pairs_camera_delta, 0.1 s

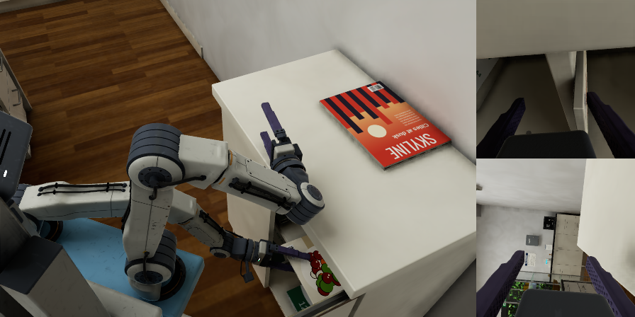R 65 -85 903, -25 -71 66, 2 68 74, 80. L 188 315 1150, 97 25 7, 21 -64 -74, 80. Camera 1540, -2 -68 -73

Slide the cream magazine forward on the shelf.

R: position x=+0 y=+0 z=+0 | L: position x=-30 y=+8 z=+7 rotation rx=+0.3 ry=-1.1 rz=+1.2
